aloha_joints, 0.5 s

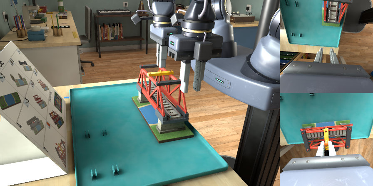R joints -33 39 3 107 -24 49 54, 377 4 208, 0 0 -100, 0 -100 0, 13. L joints 16 19 17 115 -34 52 -67, 398 245 225, 0 0 -100, -100 0 0, 22. Torso joints 540. Base. Camera 666 700 444, -27 -87 -42, -96 29 1
[0.272, 0.338, 0.301, 2.003, -0.590, 0.905, -1.170, 0.20, -0.572, 0.674, 0.049, 1.875, -0.423, 0.851, 0.940, 0.12, 0.540, 0.000, 0.000, 0.000]

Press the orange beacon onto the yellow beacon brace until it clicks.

[0.272, 0.337, 0.302, 2.004, -0.589, 0.904, -1.170, 0.20, -0.569, 0.681, 0.044, 1.884, -0.429, 0.832, 0.942, 0.00, 0.540, 0.000, 0.000, 0.000]
